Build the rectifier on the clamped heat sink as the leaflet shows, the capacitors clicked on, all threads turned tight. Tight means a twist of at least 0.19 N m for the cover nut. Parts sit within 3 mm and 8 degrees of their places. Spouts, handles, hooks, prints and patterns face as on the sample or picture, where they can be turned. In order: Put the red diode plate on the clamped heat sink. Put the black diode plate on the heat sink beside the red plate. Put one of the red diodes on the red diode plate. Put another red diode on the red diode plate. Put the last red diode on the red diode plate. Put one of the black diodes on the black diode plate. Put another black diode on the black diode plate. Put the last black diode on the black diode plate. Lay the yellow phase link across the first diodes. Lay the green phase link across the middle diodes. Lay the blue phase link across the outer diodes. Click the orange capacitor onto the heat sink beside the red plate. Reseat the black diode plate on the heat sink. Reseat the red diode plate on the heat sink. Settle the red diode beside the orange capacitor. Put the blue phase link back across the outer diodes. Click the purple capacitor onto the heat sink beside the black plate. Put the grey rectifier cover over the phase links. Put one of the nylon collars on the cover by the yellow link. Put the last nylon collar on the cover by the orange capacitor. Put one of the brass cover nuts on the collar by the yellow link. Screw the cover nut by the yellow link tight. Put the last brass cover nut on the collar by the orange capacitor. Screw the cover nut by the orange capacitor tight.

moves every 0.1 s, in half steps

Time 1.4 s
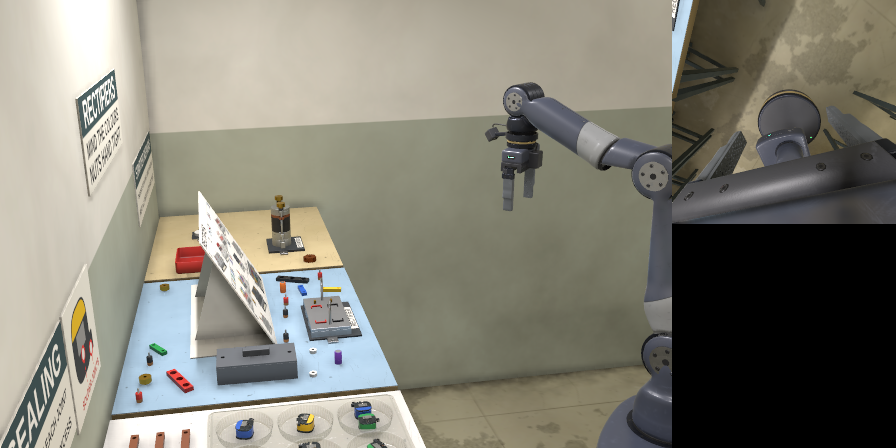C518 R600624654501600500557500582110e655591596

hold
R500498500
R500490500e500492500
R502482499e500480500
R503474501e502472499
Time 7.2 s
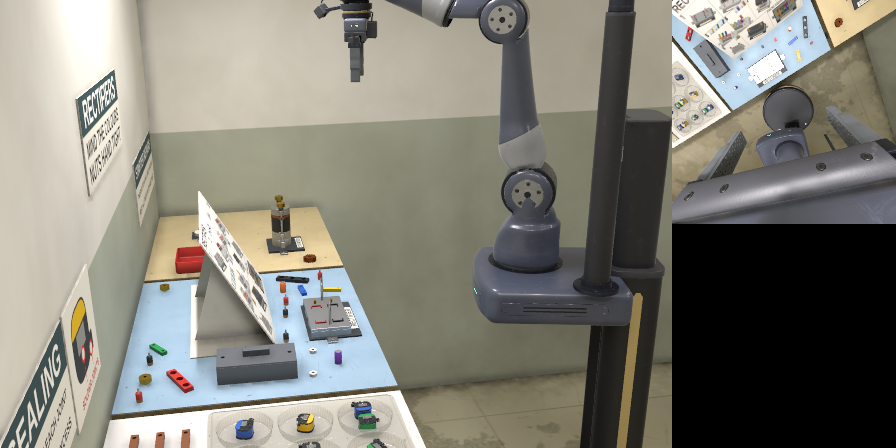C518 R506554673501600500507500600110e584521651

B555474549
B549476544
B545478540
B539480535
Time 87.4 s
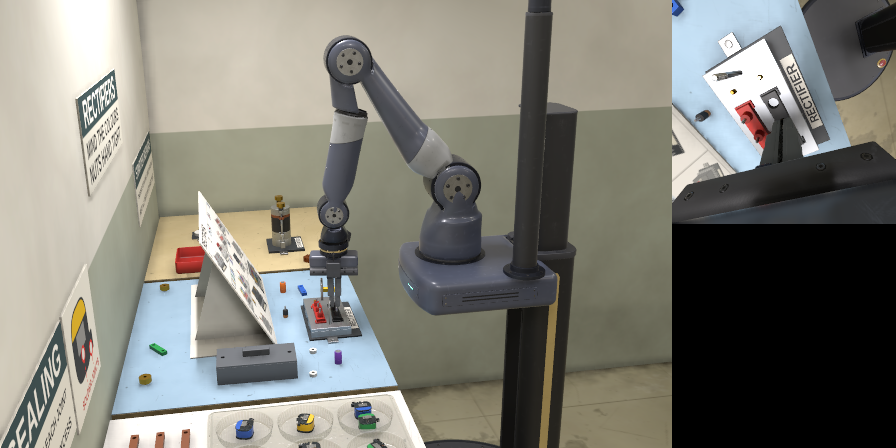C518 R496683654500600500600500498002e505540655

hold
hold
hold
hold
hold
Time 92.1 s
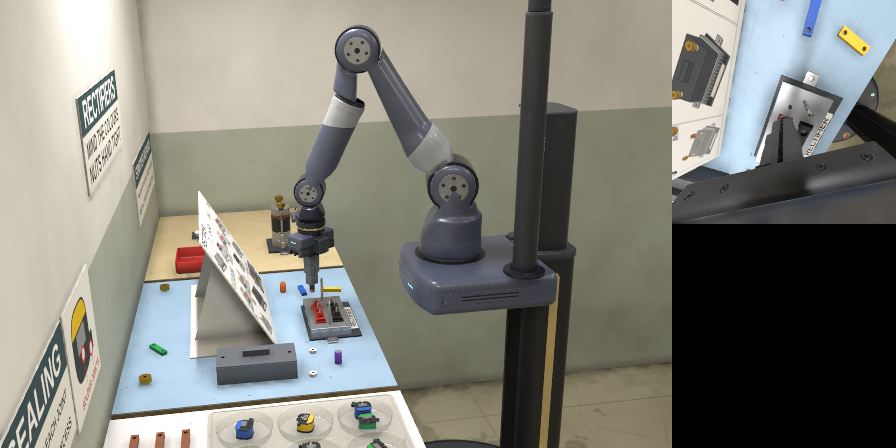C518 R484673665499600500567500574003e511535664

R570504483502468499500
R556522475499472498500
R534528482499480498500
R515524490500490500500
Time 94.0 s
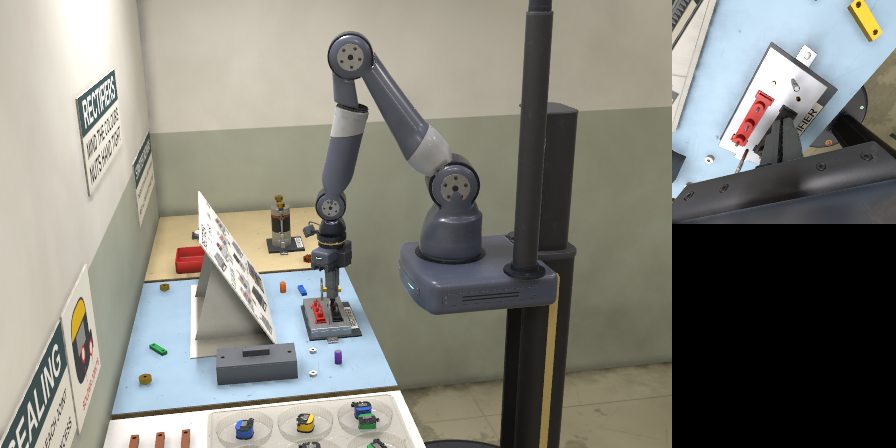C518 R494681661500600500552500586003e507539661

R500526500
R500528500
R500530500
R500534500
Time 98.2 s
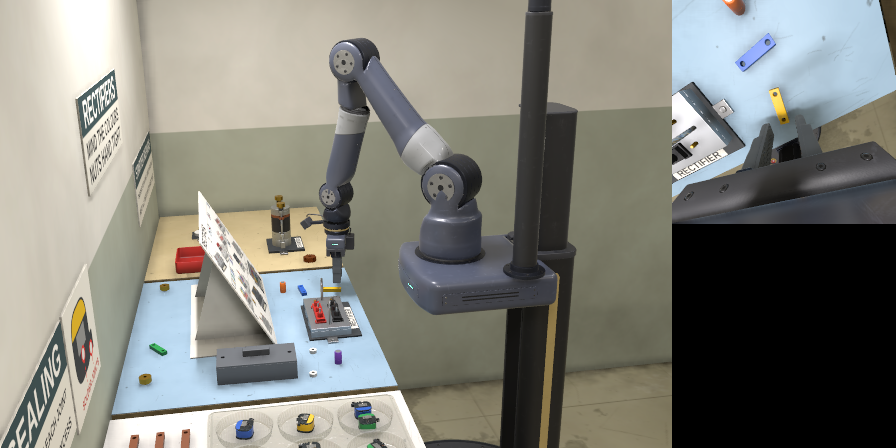C518 R497687701500600500507500600032e509545694

R498526497
R500528500
R500526500
R502520499
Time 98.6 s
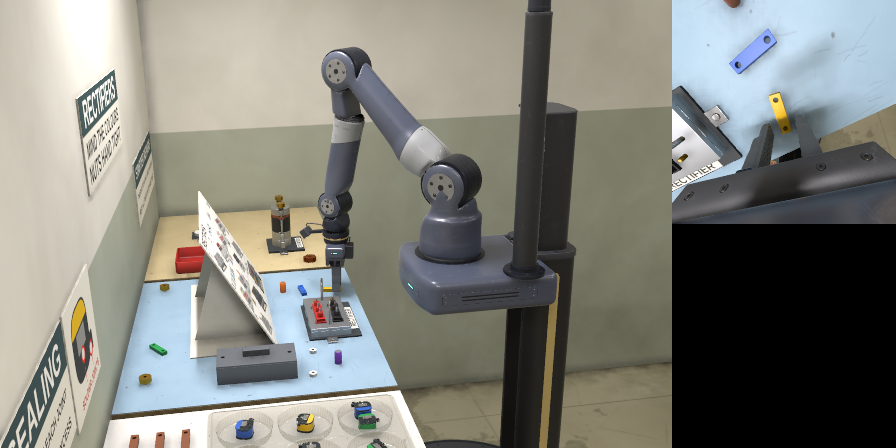C518 R496693701500600500507500600032e505550696

R502510499
hold
hold
R500500500500500500468
hold
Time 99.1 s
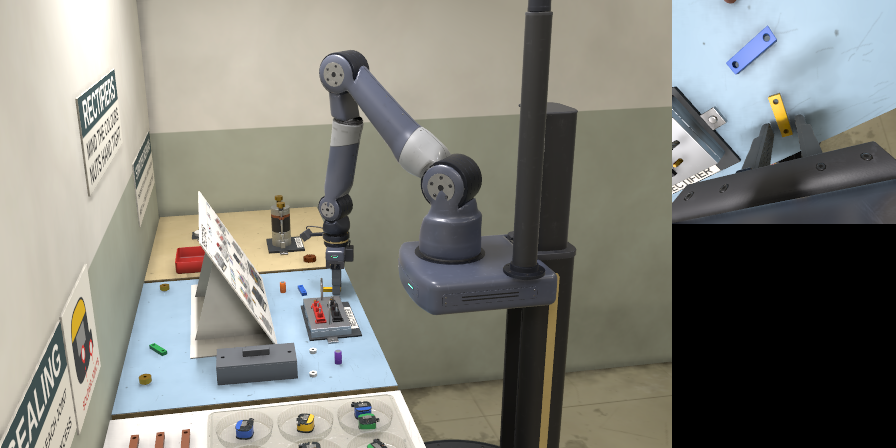C518 R496695701500600500507500600031e504551697

hold
hold
hold
hold
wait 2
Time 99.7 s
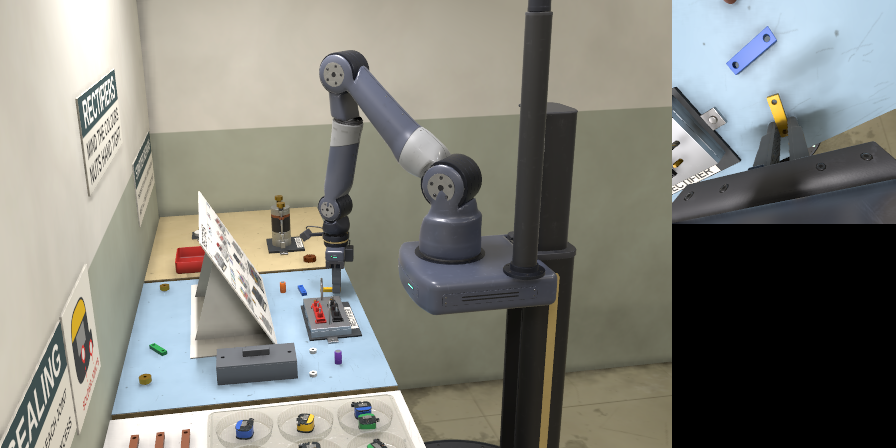C518 R496695701500600500507500600013e504552697

R502488499
R501474494
R501456476500498500500
R500442457500496500500
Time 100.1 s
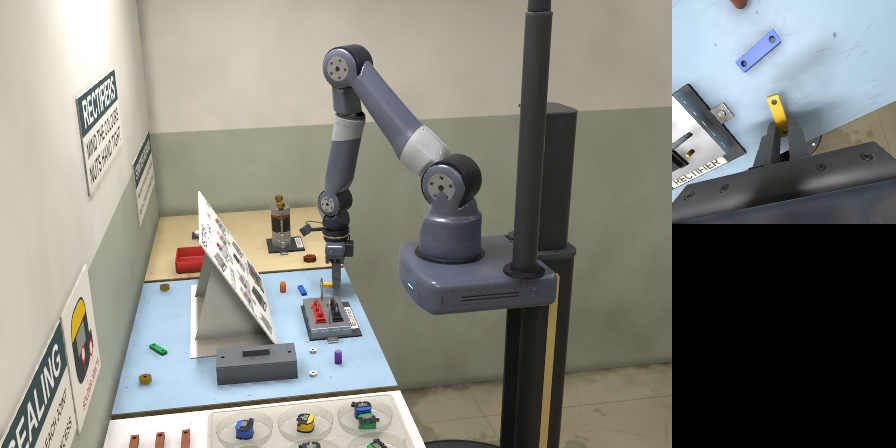C518 R496689699500600500506500600013e507547693

R500432438500494500500
R499428426500492500500
R501428418499492498500
R502438415497492499500
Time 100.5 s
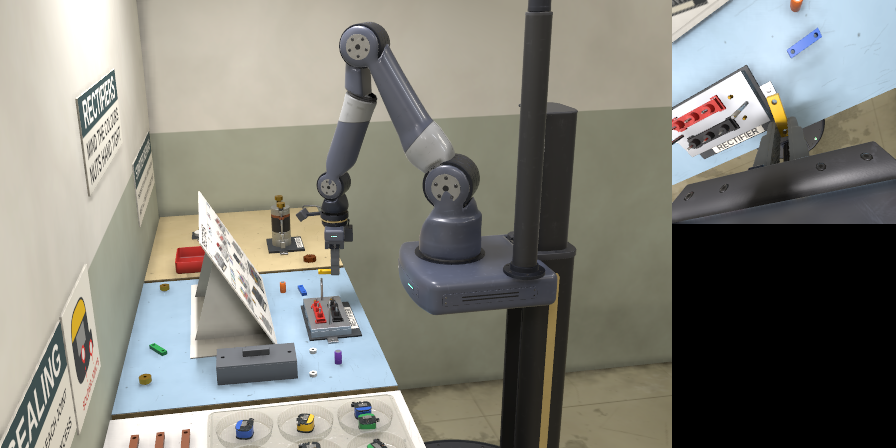C518 R496674683500600501501499600013e517533676

R502462408498490501500
R503488400498488501500
R503510395497486499500
R501524396497486499500
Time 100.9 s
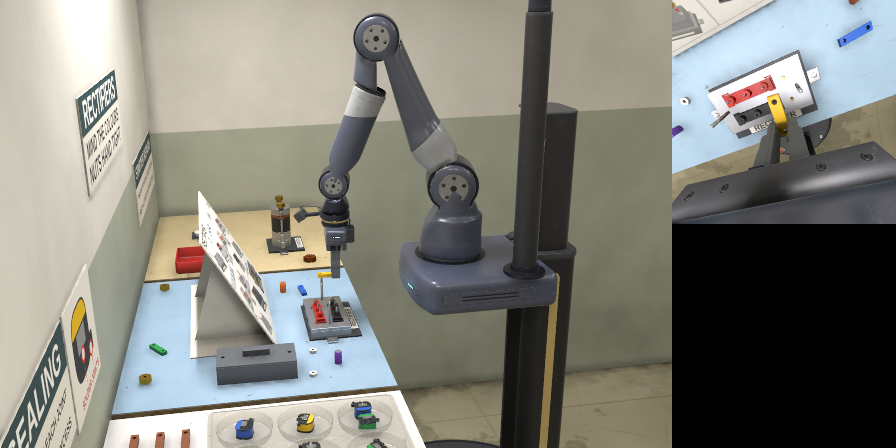C518 R496670662500600501492499600013e520530662

R502532408499488498500
R501534425498492501500
R500530452498496501500
R501524476
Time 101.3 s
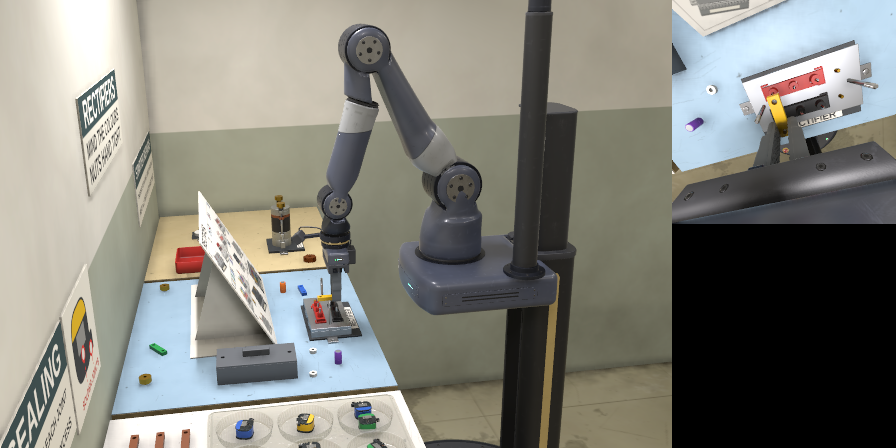C518 R497677646500600501485499599013e513535650

R500514493
hold
hold
hold
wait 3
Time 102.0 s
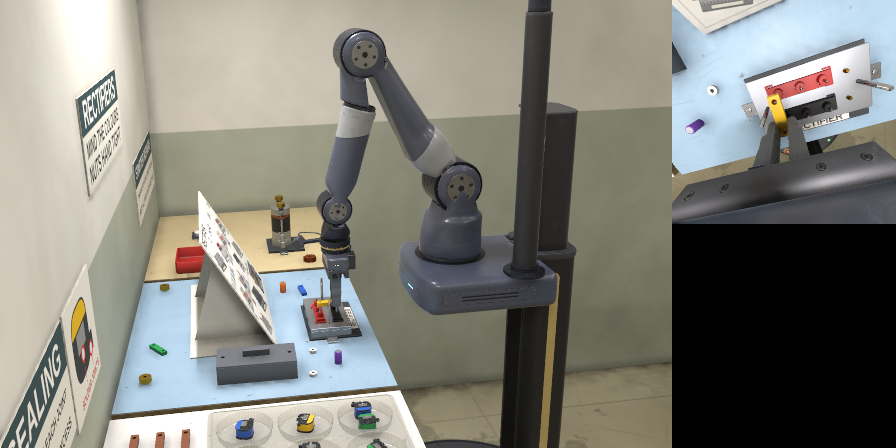C518 R497678645500600500485500599013e511536649

R499504503500498500500
R499508506
R499512503
R501514502
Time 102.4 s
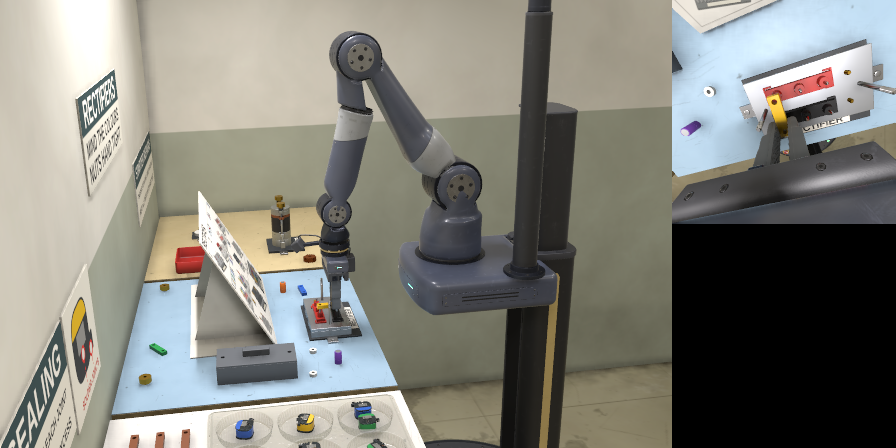C518 R496681645500600500485500599013e509538649

R501514502
R500512500
R500506500
hold
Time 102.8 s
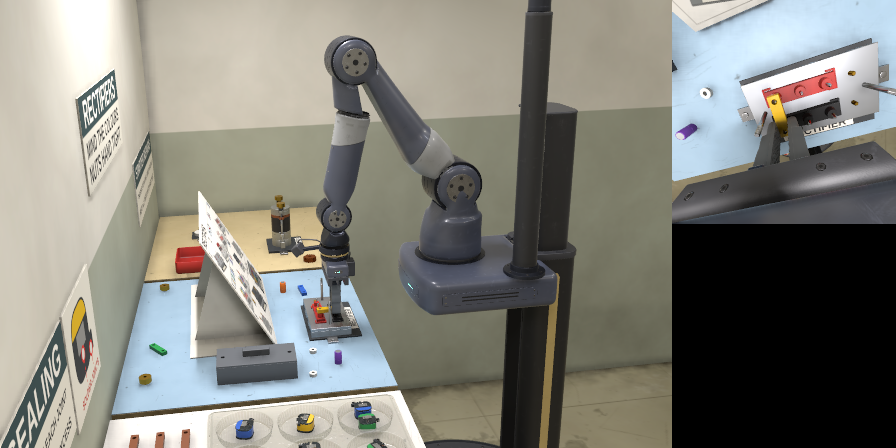C518 R496683645500600500485500599013e507540648

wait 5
R501500502
hold
hold
R501498502500500500510
R501498502500500500507
hold
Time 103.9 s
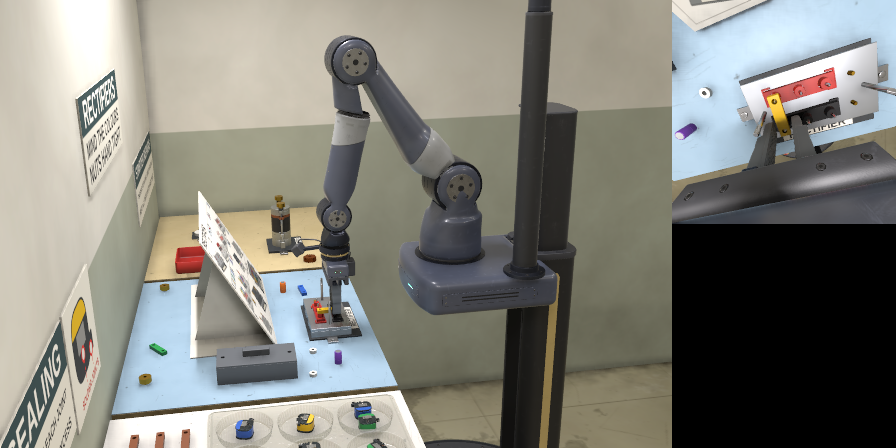C518 R496683646500600500485500599020e507540648

hold
hold
hold
R501490502
R501476502500498500512
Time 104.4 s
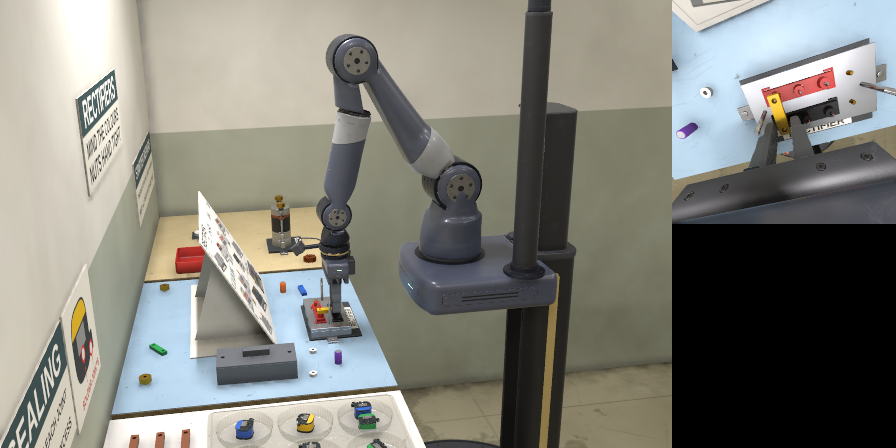C518 R496681646500600500484500599020e507539648

R499456496499496498500
R497442488501492497500
R491442475501482494500
R482452462502472492500
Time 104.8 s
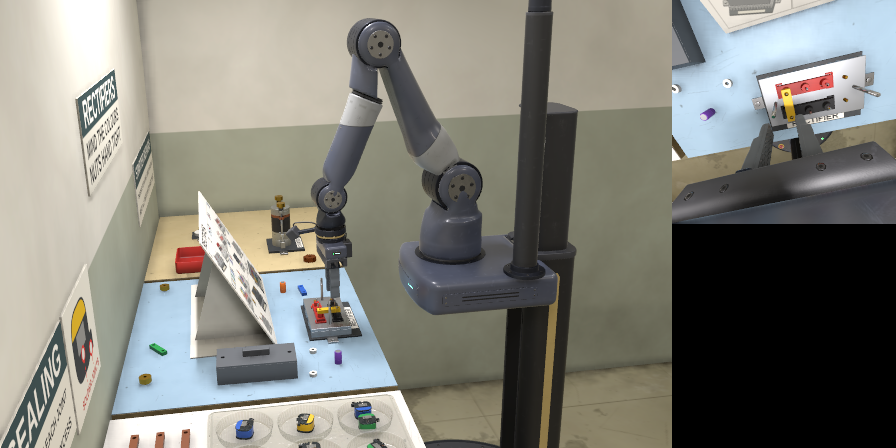C518 R495670641503600501474500597032e519531649

R477470455502466489500
R473482455505466489500
R471492457505466489500
R469498456505466489500
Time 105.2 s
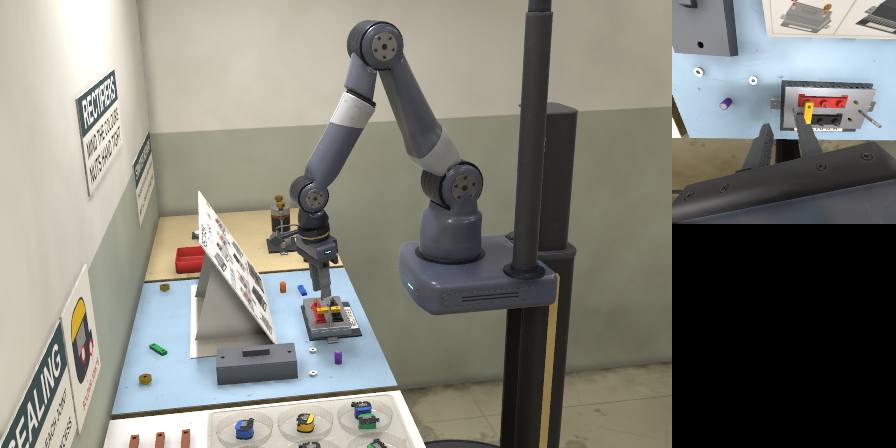C518 R488666631511599506450500586032e519532644

R464504457507466488500
R461506456508466490500
R458506458508466490500
R456508462508468490500
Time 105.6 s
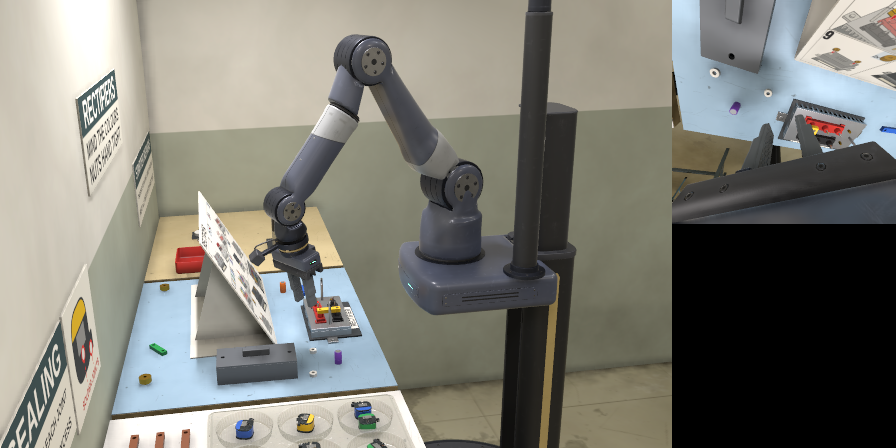C518 R481667623515598515431500573032e513539636

R450510461509466492500
R449512462512466492500
R445512464512466492500
R442512466513466494500
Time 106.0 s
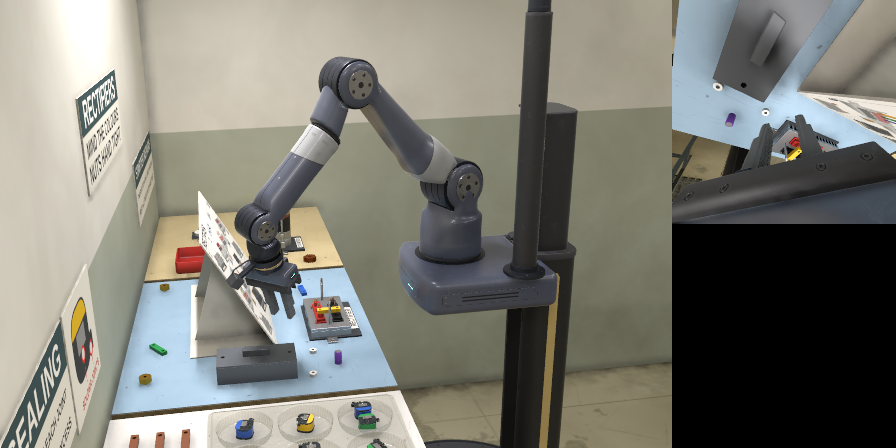C518 R467670613517594529413500550032e505549627

R440512468511468495500
R440514470511468495500
R436514475514466496500
R432512477513466498500
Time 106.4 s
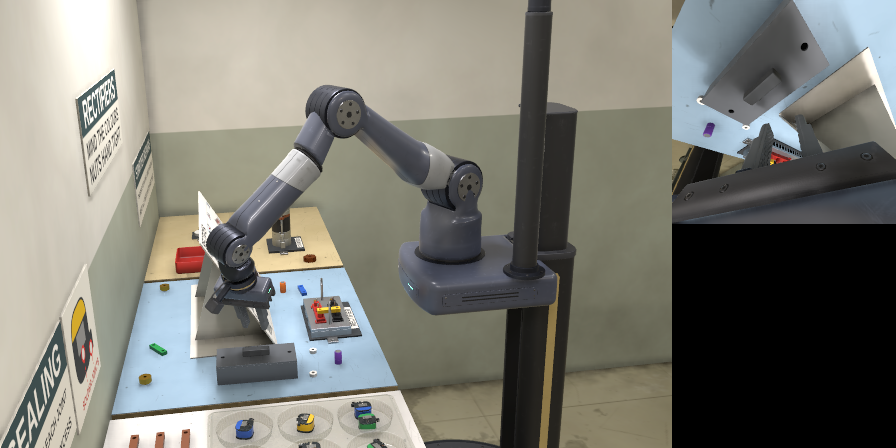C518 R453674607512590542403500526032e498561618

R430510481513468498500
R428512485513466498500
R428512490512466500500
R428510497511466502500
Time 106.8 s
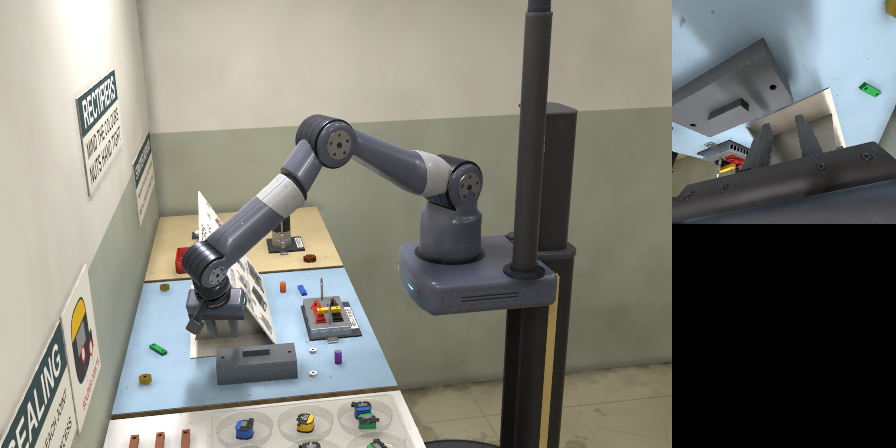C518 R436677603501586552400501500032e493575613

R428510504511464502500
R431508512511464502500
R433508518509464503500
R434508524508466504500
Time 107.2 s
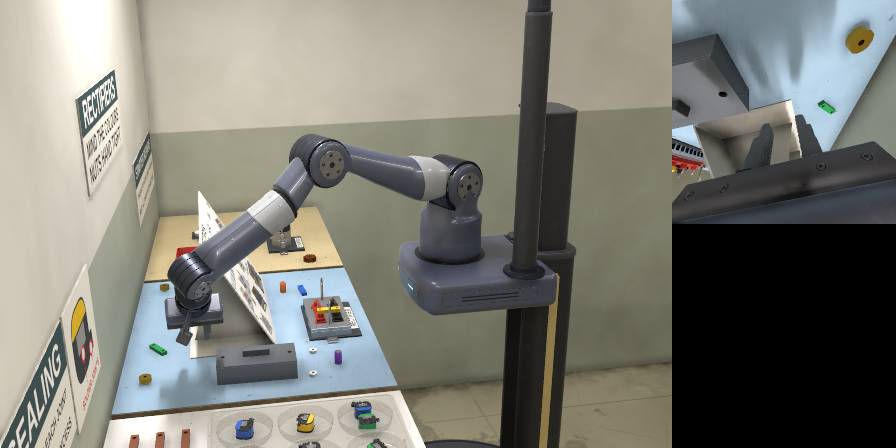C518 R421679606485581556404501473032e490585612

R436508530506464506500
R438508534505464504500
R443508537505464504500
R444510542505464504500
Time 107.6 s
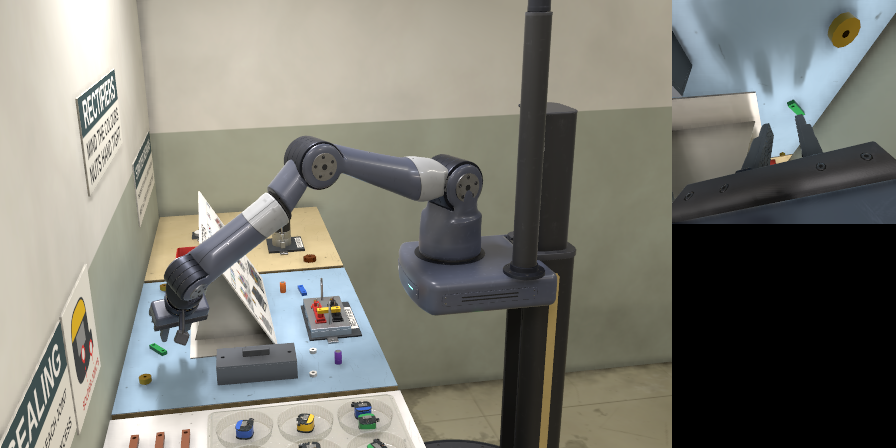C518 R407682613468578553414500448032e487587617

R448512541505464504500
R452514544502468503500
R466514532501476502500
R482512519501486502500
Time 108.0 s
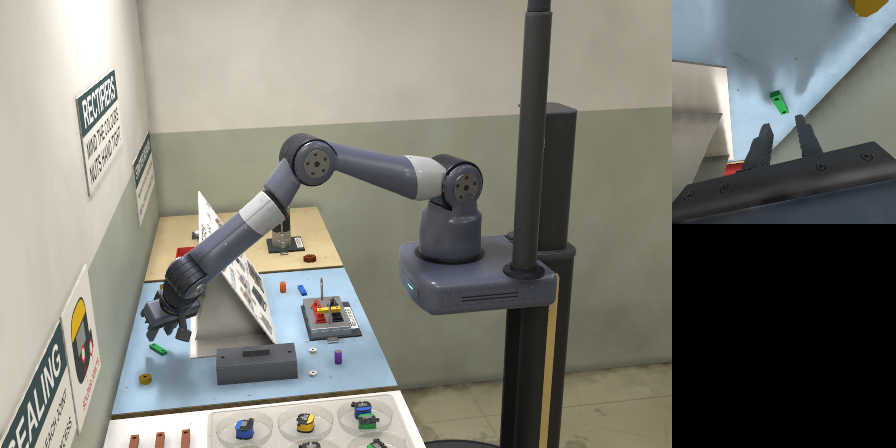C518 R398685621456577547427501431032e484586623

R494506509
hold
hold
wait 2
R501508502
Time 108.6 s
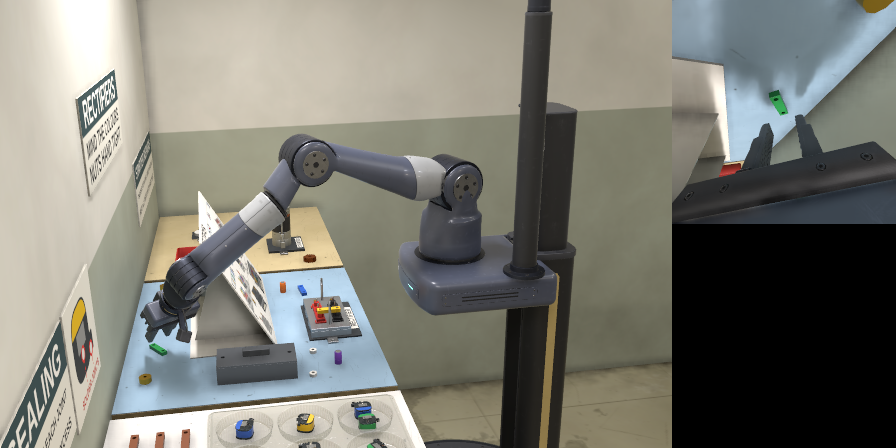C518 R397686621455577546428500431032e483587623

R503520501500498500500
R503526501
R501524502
R501522502
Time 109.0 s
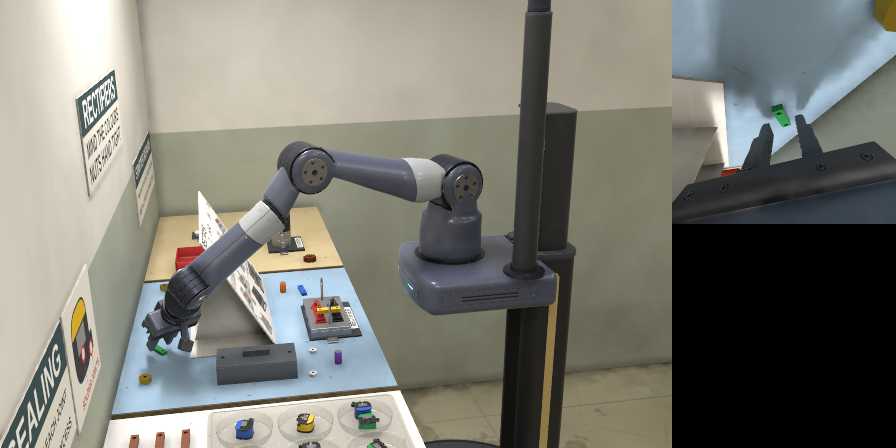C518 R398692621455577546429500430032e482591623

R501518502
R501508502
hold
hold
R501498502500500500468
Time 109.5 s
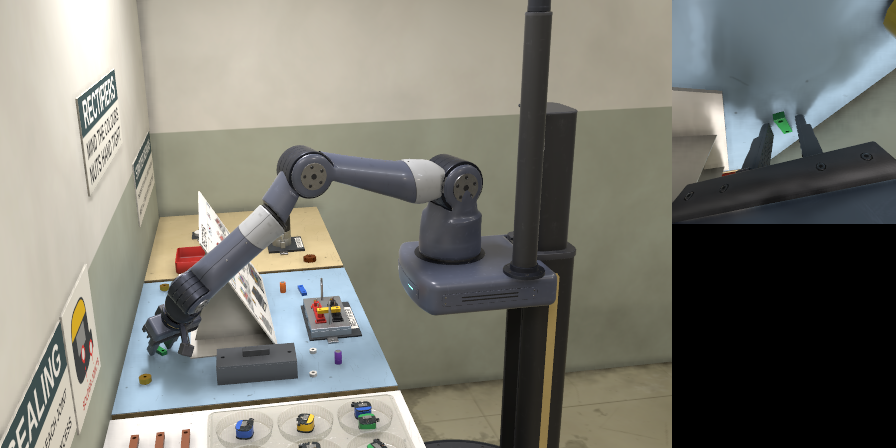C518 R397693621455577546429500430032e482593623

hold
hold
hold
hold
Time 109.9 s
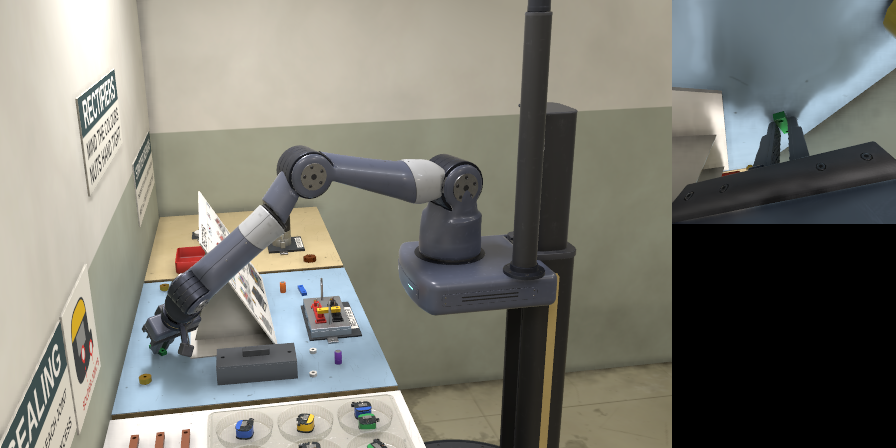C518 R397693621455577546429500430013e482593623

hold
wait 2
R503488501498502501500
R508478497498504501500
R524468486500514500500
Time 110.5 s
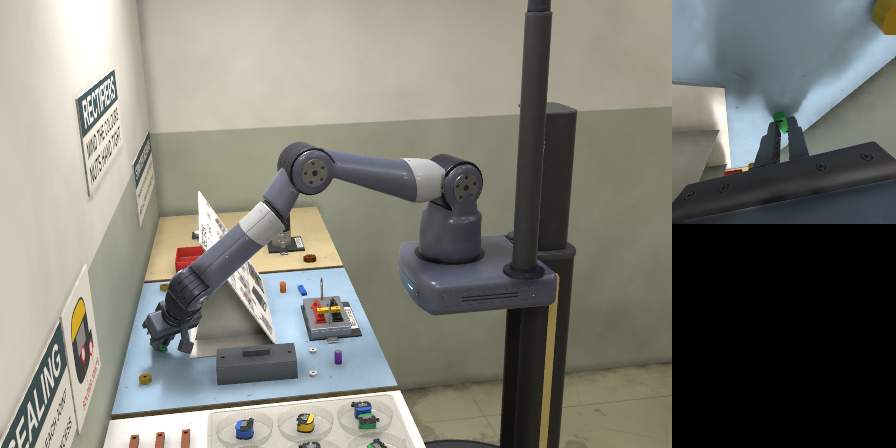C518 R399691621456577547427500432013e482591622

R541464478500526500500
R551466471501532502500
R557472470502536499500
R561476469502536499500
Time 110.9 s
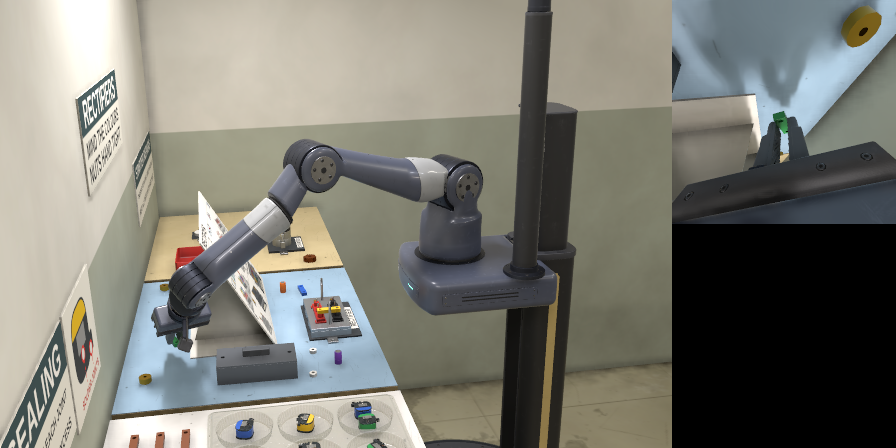C518 R410684614469576557412500452013e486588617

R561478472500536500500
R562478471500536500500
R562480474499536498500
R564480477499536498500
